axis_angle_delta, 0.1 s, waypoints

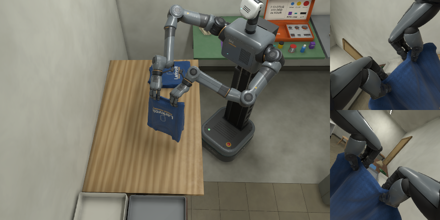R 699 -167 424, 29 19 -94, 76 55 35, 3, tips 16 32 124, 24 51 125, 6 53 124, -13 47 120. L 663 -65 428, 35 3 -94, -94 -1 -35, 4, tips 17 -30 123, 24 -50 125, 6 -51 125, -13 -49 121. Base. Camera 1352 655 1758, -38 -44 -81, -71 70 -5

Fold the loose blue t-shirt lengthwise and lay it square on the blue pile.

right position: 0.9 1.4 0.0; rotation: -0.88 -0.47 -0.02 3.9; gripper: 0.0; thumb: 0.5 3.2 -1.3; index: -0.1 -1.9 -0.9; middle: 0.0 -0.7 -0.4; ring: 0.1 -0.3 -0.1
left position: 1.4 1.6 0.0; rotation: 0.53 0.09 -0.84 6.7; gripper: 0.0; thumb: 0.3 -2.9 -1.1; index: -0.1 1.9 -0.9; middle: 0.0 0.7 -0.5; ring: 0.0 0.0 0.0
base: 0.0 0.0 0.0
